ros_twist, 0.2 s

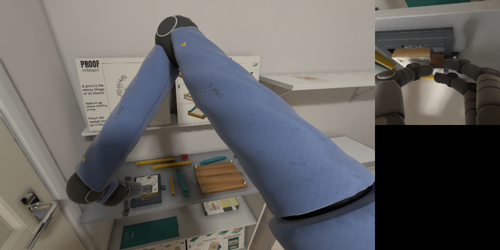R 667 74 47, 64 -14 -76, 21 98 0, 9, tips 0 -20 159, 15 20 160, -15 4 158. Base. Head -16 28. Camera 144 -26 641, 85 -24 -47, -27 -96 0

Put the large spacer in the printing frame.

twist: {linear: {x: 0.001, y: -0.002, z: -0.019}, angular: {x: 0.00, y: 0.00, z: 0.00}}
gripper: {position: 0.000}
thumb: {thumb_x: 0.000, thumb_y: 0.000, thumb_z: 0.000}
index: {index_x: 0.000, index_y: 0.000, index_z: 0.000}
middle: {middle_x: 0.000, middle_y: 0.000, middle_z: 0.000}
cmd_vel: {linear: {x: 0.000, y: 0.000}, angular: {z: 0.00}}
head: {pan: 0.00, tilt: 0.00}
